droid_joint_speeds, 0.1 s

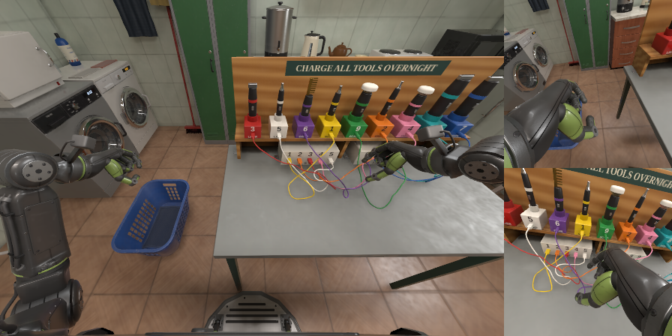R joints 102 93 -97 123 76 -49 60, 444 -342 201, 16 42 -89, 96 -27 5, 39, tips 15 10 125, 15 84 126, 7 43 74, -10 41 66, -22 39 60. L joints 17 36 22 124 53 -99 36, 442 335 181, 16 -44 -88, -96 -28 -4, 17, tips 17 -25 106, 17 -69 107, 6 -44 74, -10 -40 66, -22 -39 59. Torso joints 387. Base. Head 0 46. Camera 101 -1 557, 70 0 -72, 0 -100 0

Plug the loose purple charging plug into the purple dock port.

done
